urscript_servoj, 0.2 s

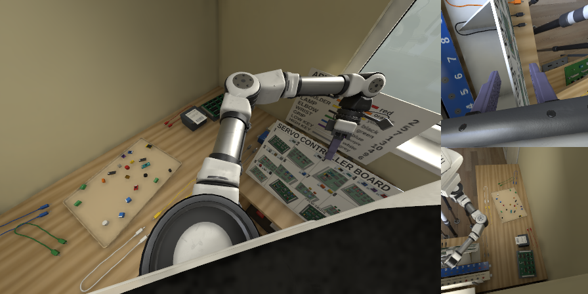R joints 21 99 92 83 50 99 40, 406 -456 255, -46 28 -84, -44 75 49, 43. Torso joints 687. Base. Head -15 55. Camera 240 -19 688, 56 -15 -82, -26 -97 0
servoj([0.3690, 1.7294, 1.6054, 1.4447, 0.8662, 1.7254, 0.6931])
rq_move(156)
set_torso([0.687])
set_base([0.000, 0.000, 0.0000])
set_head([-0.2622, 0.9585])

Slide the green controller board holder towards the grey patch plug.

rq_move(133)
set_base([0.000, 0.000, 0.0005])
